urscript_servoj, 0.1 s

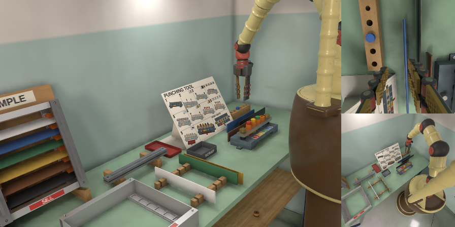R joints 8 42 31 66 0 42 -118, 706 -88 975, -2 0 -100, -94 -35 1, 36. Torso joints 416. Base. Camera -640 997 1483, 86 -40 -33, -44 -89 -7
servoj([0.1317, 0.7303, 0.5441, 1.1459, 0.0052, 0.7314, -2.0612])
rq_move(185)
set_torso([0.416])
set_base([0.000, 0.000, 0.0000])

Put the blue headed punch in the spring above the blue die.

servoj([0.1464, 0.8694, 0.4587, 0.9878, 0.0050, 0.8244, -2.0727])
set_base([0.000, 0.000, -0.0001])
